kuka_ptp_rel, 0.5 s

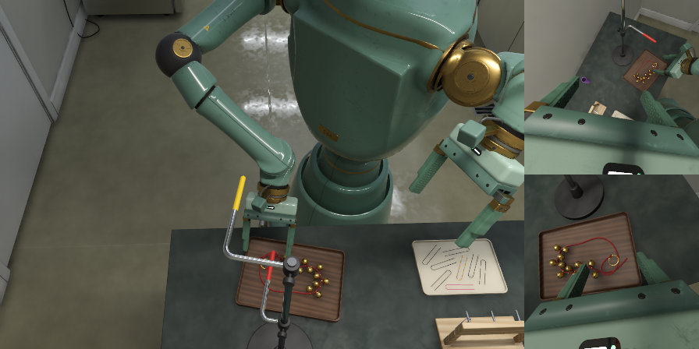R joints 96 3 -123 103 -164 63 79, 463 80 54, 50 35 -79, 57 -82 -1, 85. L joints 47 108 -2 138 132 -89 -140, 371 343 406, 56 -6 -83, -46 -85 -25, 110. Torso joints 290. Camera 814 392 1002, -42 -39 -82, -68 73 0

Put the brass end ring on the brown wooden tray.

R: PTP_REL {A1 11.24, A2 0.47, A3 -3.18, A4 14.39, A5 0.40, A6 4.05, A7 9.04}
R: GRIP(110.0)
L: PTP_REL {A1 -0.21, A2 -0.06, A3 0.09, A4 -0.03, A5 -0.11, A6 0.03, A7 0.01}
